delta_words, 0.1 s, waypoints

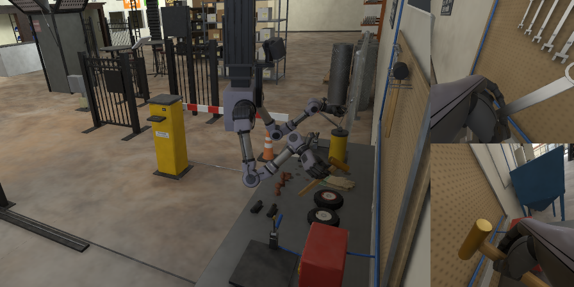R 494 744 1244, 81 52 -28, -40 12 -91, 13, tips 15 30 124, 21 58 125, 5 57 125, -12 57 122, -31 62 109. L 836 727 1935, 59 47 -66, -78 10 -62, 6, tips 15 -30 109, 22 -57 110, 5 -45 63, -12 -43 55, -28 -40 50. Base. Camera 1196, -2 42 91, 100 5 0

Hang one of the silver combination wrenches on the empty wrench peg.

R right 31 up 40 near 9 ccw 6 tipright 2 close 12t505531488i499484493m500492496r501494497l499500500 L right 15 up 30 near 10 tipaway 0 close 6t503489494i500507497m500500500r500500500l500501501 B500500500
